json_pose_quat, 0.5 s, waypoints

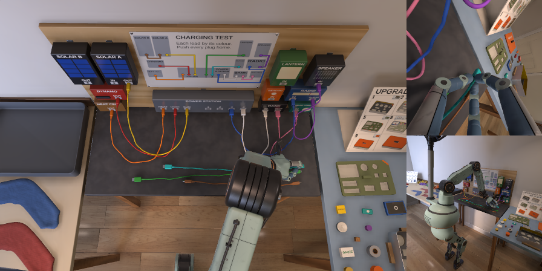R 480 -303 825, 22 -79 -58, -77 -50 39, 5, tips 0 -11 146, 9 5 146, -9 5 146. Base. Camera 178 31 1877, 35 2 -94, 9 -100 1
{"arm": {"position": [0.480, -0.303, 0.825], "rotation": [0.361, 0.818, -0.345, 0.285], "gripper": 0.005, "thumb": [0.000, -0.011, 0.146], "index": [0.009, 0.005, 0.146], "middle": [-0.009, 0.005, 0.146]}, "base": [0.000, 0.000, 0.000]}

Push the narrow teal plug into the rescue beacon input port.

{"arm": {"position": [0.525, -0.265, 0.879], "rotation": [0.298, 0.863, -0.170, 0.371], "gripper": 0.000, "thumb": [0.000, -0.006, 0.143], "index": [0.002, 0.001, 0.142], "middle": [-0.002, 0.002, 0.143]}}
